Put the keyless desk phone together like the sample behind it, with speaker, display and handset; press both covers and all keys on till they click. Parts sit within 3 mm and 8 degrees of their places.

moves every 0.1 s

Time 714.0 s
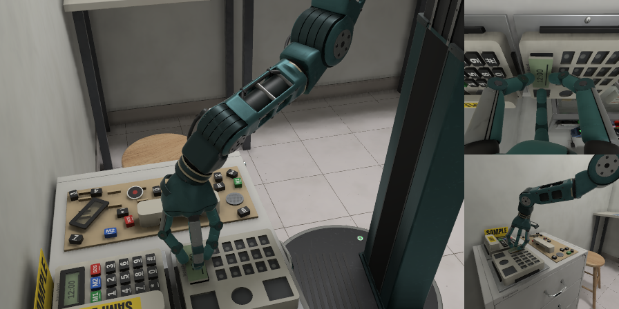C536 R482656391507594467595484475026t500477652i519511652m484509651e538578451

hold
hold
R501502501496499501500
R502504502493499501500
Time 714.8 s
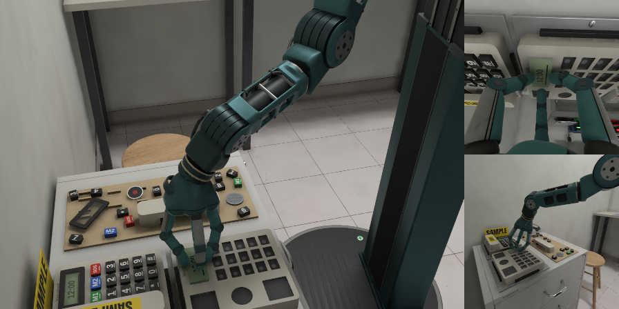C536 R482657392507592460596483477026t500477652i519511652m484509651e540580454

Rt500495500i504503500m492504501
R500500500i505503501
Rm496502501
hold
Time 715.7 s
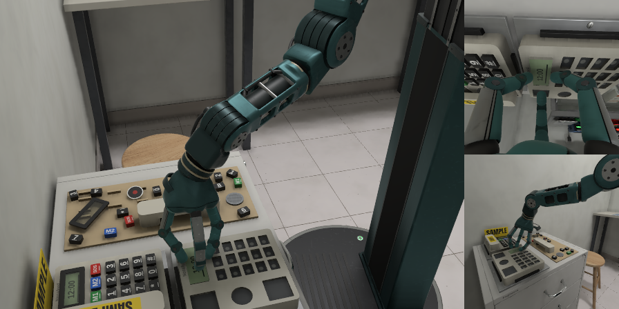C536 R482657393507592461596483477033t500475652i521512652m478513653e541581455

R496500512t500504500i496498500m504497500
R496500512t500504500i496497500m504497500
R496500512t500504500i496497500m504497500
R496500513t500504500i496497500m505497500
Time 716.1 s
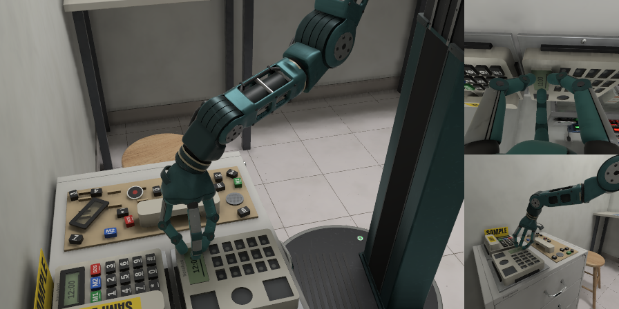C536 R480657399507592460596483477022t500480652i517510653m483510653e541582458

R496500513t500504500i496497500m505497500
R497500512t500504500i495497500m505497500
R496500512t500504500i495497500m505497500
R497500511t500504500i495497500m505497500
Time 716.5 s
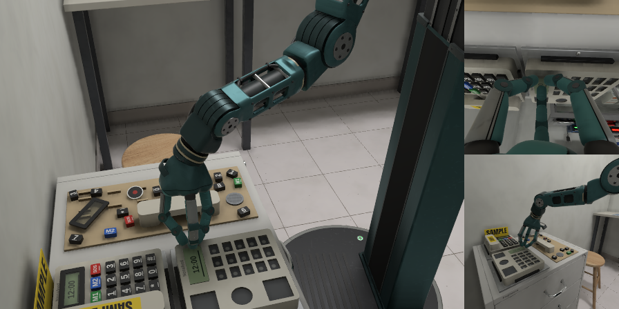C536 R479657404507592460596483478011t500485652i512507653m488507653e542583461

R498500507t500504501i495497500m505497500
Rt500504501i495497500m505497500
R500504500t500505500i495497500m505497500
R500507499t500506499m504498499
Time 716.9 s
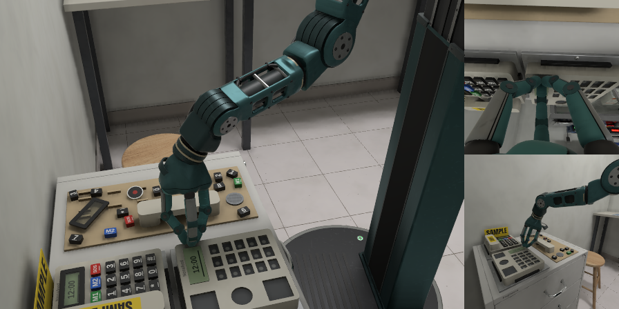C536 R478658406507592461596483477001t500490653i507504654m493504654e542584462

R500505498t500503499i496498498m504498498
R501502497t500505498i493496496m508496496
R501502496
R501500496i493496496
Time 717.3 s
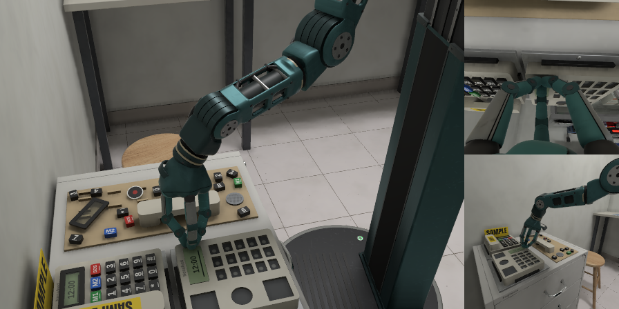C536 R478658404506592460596483477000t500492653i506504653m494504654e542583461

R501495498
R501489499
R500491500
hold
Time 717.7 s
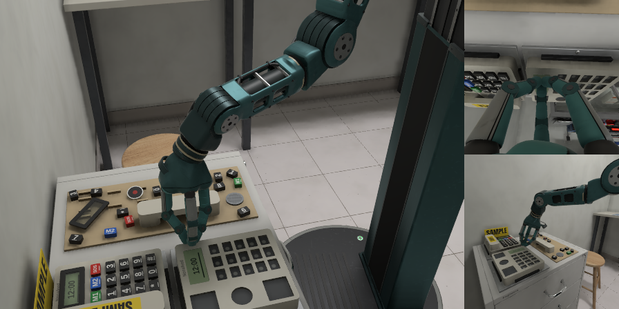C536 R479655404507592461596483477000t500492653i506504653m494504654e543584462

R500499500
hold
R500500499m507496496
R502500493t500499499i499499498m501499498
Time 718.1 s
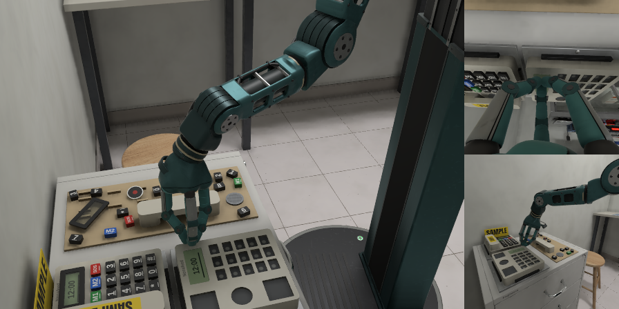C536 R479655403507592461596483477000t500492653i507504653m494504654e543584462

R504499486t500488500i510506499m490506499
R504499483t500481500i517510499m483510499
R505500483i516509500m484509500
R504499483
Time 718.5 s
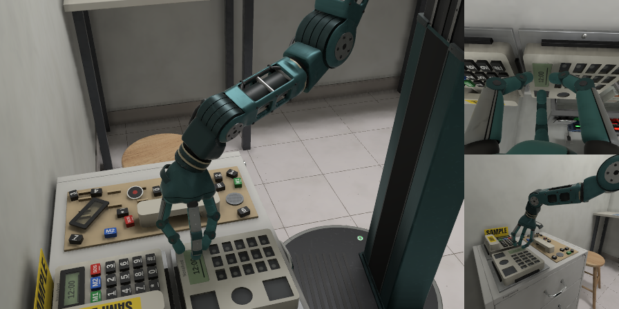C536 R481655396507592461596483477034t500473653i522512652m479512653e541582458

R504499485m495503500
R503499491
hold
hold
hold
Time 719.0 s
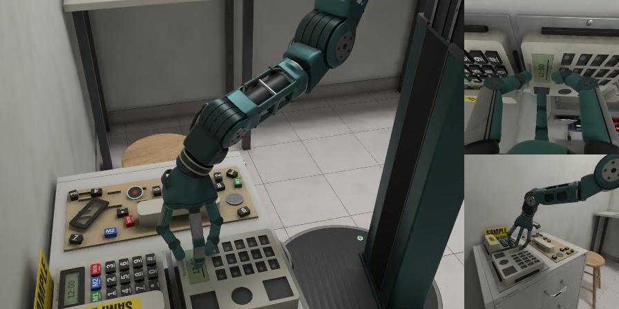C536 R481654393507592461596483477039t500472653i524514653m475514653e541581455

R501495505500499500500t500506500i496497500m505497500
R504490512502498501500
R508492527504496503500i496497500m505497500
R511497540507494504500t500504498i496497498m504497498
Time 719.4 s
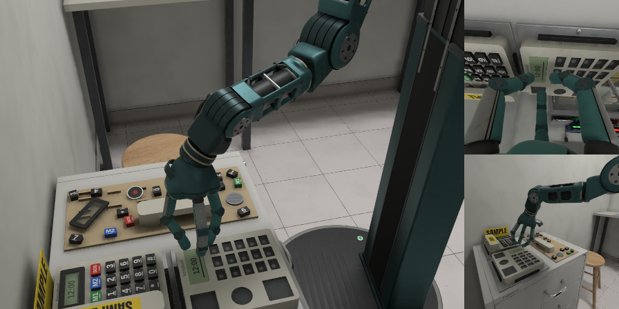C536 R483652399506593464597486480029t500478653i520512653m480512653e545584460

R514499548508492504500t500500499i499499500m501499500
R514500551508491504500
R514501551509492504500t500499501
R514500550509492503500
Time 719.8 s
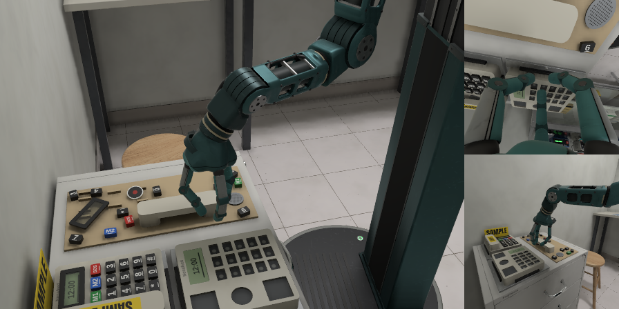C536 R490652421504597476599494491027t500478652i519511652m481511653e557589473

R514500550509491503500
R514501551509491503500
R515501551509491503500
R514502549509492503500
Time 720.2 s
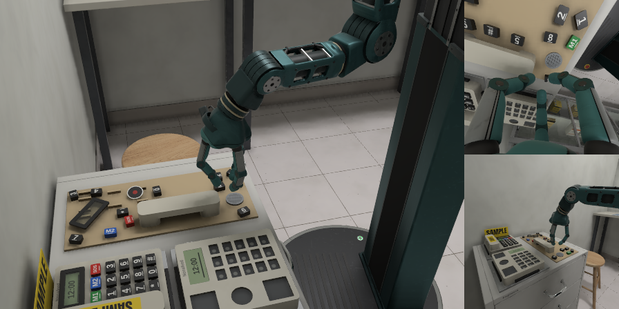C536 R496652444502599490600499504027t500478653i519511652m481511653e570590483

R512509543508493502500
R510517534507494501500
R506519520
R501516507502498500500
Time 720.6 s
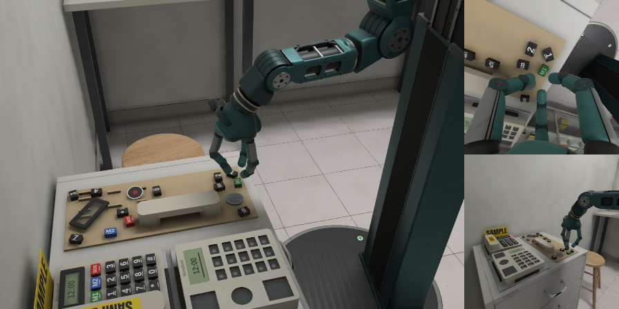C536 R501657459500600499599500512027t500478653i519511653m481511653e579590486

R500510501501499500500
hold
hold
hold
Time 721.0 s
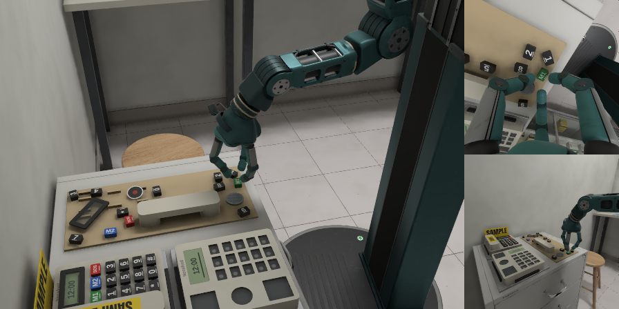C536 R501660459500600500599500513027t500478653i519511653m481511653e578590486

R502508502
R503515503
R502516502
R500512501
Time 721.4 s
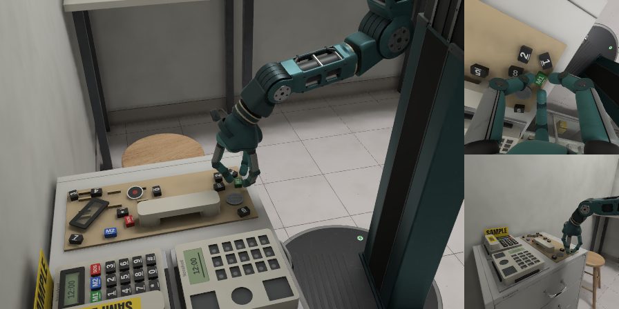C536 R502665460500600500599500513027t500478653i519511653m481511653e578590486

R500506501
R500502500
hold
Rt500503500i498499500m503498500
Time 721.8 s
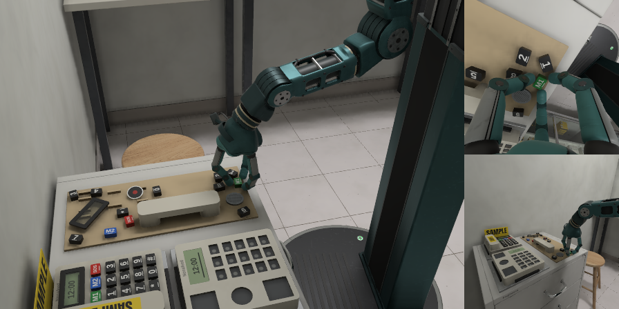C536 R502667460500600500599500513027t500478653i519511653m481511653e578590486

Rt500506500i496497500m505497500
hold
Ri495497500m505497500
Rt500503498i496498498m504497498
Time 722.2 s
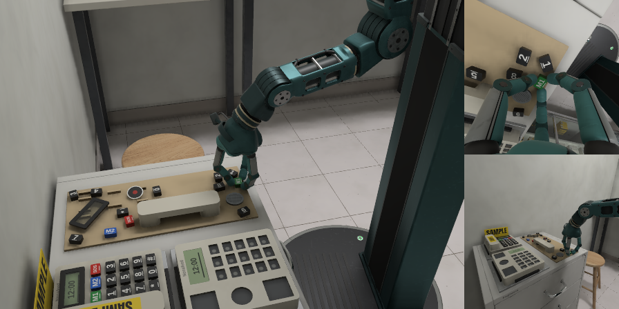C536 R502667460500600500599500513020t500482653i517510653m484509654e578590486

Rt500506496i492496495m508495495
Ri493496496
Rm507496496
Rt500506498
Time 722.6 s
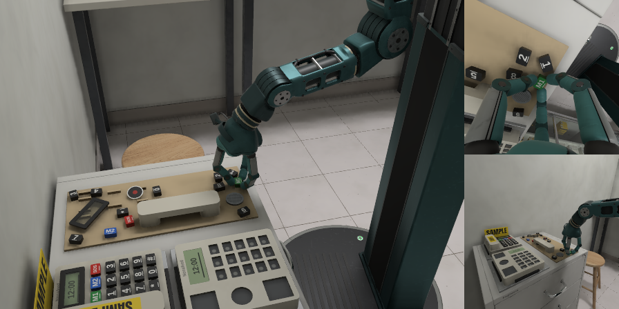C536 R502667460500600500599500513019t500483652i516509652m485509652e578590486

hold
hold
R500491500
R500481498
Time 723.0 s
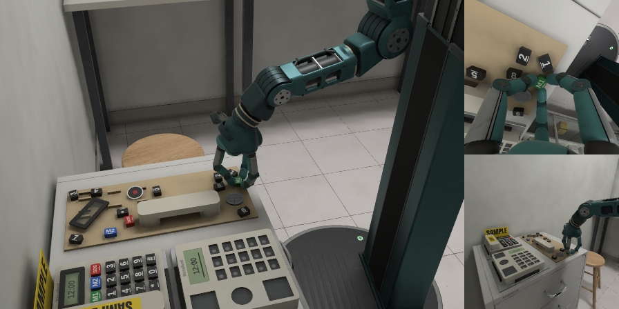C536 R502665460500600500599500513019t500483652i516509652m485509652e578590486

R499470486500499500500
R497466472500498500500
R495475457500498500500
R494489446500498499500
